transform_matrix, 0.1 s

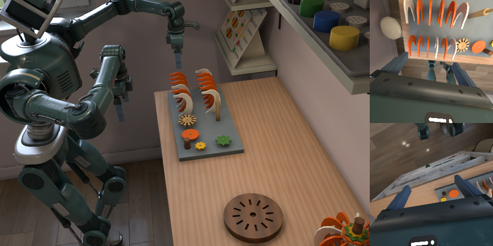R 332 -117 1108, 0 0 -100, 0 100 0, 110. L 518 242 1104, 0 0 -100, 0 -100 0, 110. Base. Camera 621 -1311 1902, -5 81 -59, 100 1 -7
right matrix: -1.000 -0.001 0.000 0.332 -0.001 1.000 0.002 -0.117 0.000 0.002 -1.000 1.108; gripper: 0.110
left matrix: 1.000 0.001 0.003 0.518 0.001 -1.000 0.002 0.242 0.003 -0.002 -1.000 1.104; gripper: 0.110
base: 0.000 0.000 0.000

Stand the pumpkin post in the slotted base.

right matrix: -1.000 -0.001 -0.001 0.333 -0.001 1.000 0.000 -0.116 0.001 0.000 -1.000 1.108
left matrix: 1.000 0.001 0.002 0.518 0.001 -1.000 0.001 0.243 0.002 -0.001 -1.000 1.103
base: 0.026 0.007 0.106
